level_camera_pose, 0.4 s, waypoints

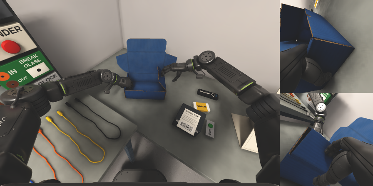R 164 418 469, -35 93 9, -91 -36 22, 61, tips 12 2 105, 18 75 105, 3 76 105, -10 77 103, -23 76 91. L -82 524 486, 4 90 43, -100 3 2, 5, tips 9 -30 103, 17 -46 104, 3 -48 104, -11 -48 102, -23 -49 92. Base. Head 0 50. Camera 545, 0 76 64, 100 0 0
R541605367465593509409464522061t500500500i500500500m500500500r500500500l500500500 L480631371504590543400503502005t500500500i500500500m500500500r500500500l500500500 B500500500 E500500

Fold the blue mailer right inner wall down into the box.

R535612368461592504408461509063i500505500m500501500r500499500l499502500 L480635371504590544400503503000t506481493i500507497m500501500r500502499l500501500
